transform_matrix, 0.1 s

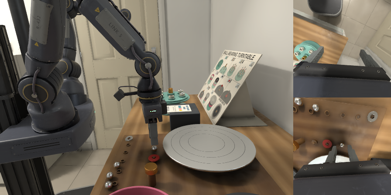R 382 -347 55, 0 0 -100, 10 99 0, 33. L 402 263 267, 0 0 -100, 0 100 0, 110. Base. Camera 282 -843 329, 17 95 -28, 98 -20 -8
right matrix: -0.995 0.104 0.002 0.382 0.104 0.995 -0.001 -0.347 -0.002 -0.001 -1.000 0.055; gripper: 0.033
left matrix: -1.000 0.000 -0.002 0.402 0.000 1.000 0.000 0.263 0.002 0.000 -1.000 0.267; gripper: 0.110
base: 0.000 0.000 0.000

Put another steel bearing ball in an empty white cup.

right matrix: -0.995 0.104 0.003 0.381 0.104 0.995 -0.001 -0.348 -0.003 -0.001 -1.000 0.033
